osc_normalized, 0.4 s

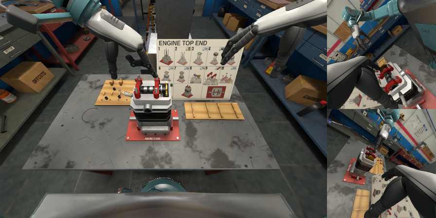R 431 -216 329, 0 0 -100, 50 87 0, 96, tips 16 -12 123, 21 105 124, 4 106 126. L 433 81 302, 0 -2 -100, -3 100 -2, 69, tips 15 10 124, 15 -104 124, 6 -43 74. Base. Head 0 55. Camera 181 0 494, 57 0 -82, 0 -100 0

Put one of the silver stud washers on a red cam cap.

[0.000, 0.000, 0.000, 0.000, 0.000, 0.000, -0.99, 0.000, 0.000, 0.000, 0.000, 0.000, 0.000, 0.000, 0.000, 0.000, 0.000, 0.000, 0.000, 0.000, 0.000, 0.000, -0.07, 0.000, -0.101, -0.001, -0.004, 0.073, 0.007, 0.000, 0.000, 0.000, 0.000, 0.000, 0.000, 0.000, 0.000]
